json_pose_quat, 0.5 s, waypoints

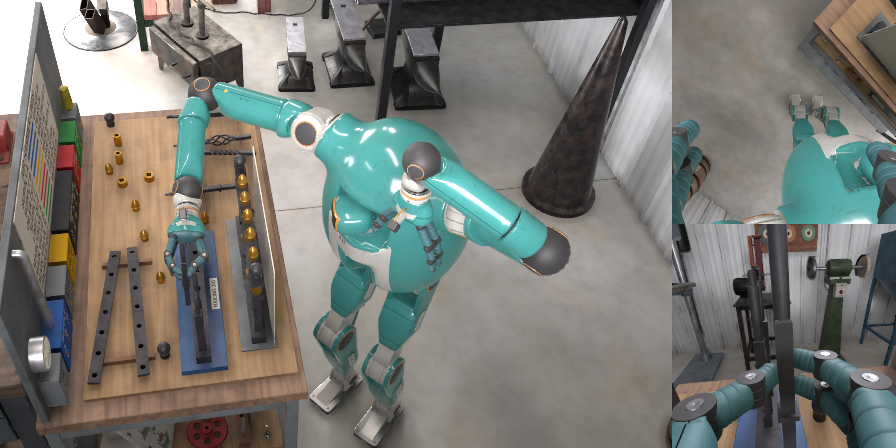R 512 -225 1050, 71 69 -16, 70 -71 2, 5, tips 0 -10 144, 12 11 146, -12 12 146. L 276 208 1275, 0 0 -100, 0 -100 0, 126, tips 0 75 145, 12 -74 147, -12 -74 147. Base. Camera 1212 689 2446, -55 -39 -73, -63 78 6
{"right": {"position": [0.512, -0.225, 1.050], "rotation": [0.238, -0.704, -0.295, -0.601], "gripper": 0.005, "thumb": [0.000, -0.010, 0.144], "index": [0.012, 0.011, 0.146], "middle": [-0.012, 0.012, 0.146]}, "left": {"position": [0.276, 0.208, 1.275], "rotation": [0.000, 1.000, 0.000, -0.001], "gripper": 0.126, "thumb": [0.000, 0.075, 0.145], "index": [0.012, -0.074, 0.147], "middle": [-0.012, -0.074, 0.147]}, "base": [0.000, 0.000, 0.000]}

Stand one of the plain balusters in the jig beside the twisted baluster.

{"right": {"position": [0.494, -0.210, 1.039], "rotation": [0.237, -0.706, -0.295, -0.599], "gripper": 0.000, "thumb": [0.000, 0.028, 0.115], "index": [0.012, -0.023, 0.124], "middle": [-0.012, -0.021, 0.126]}, "left": {"position": [0.276, 0.207, 1.275], "rotation": [0.000, 1.000, 0.000, 0.000]}}
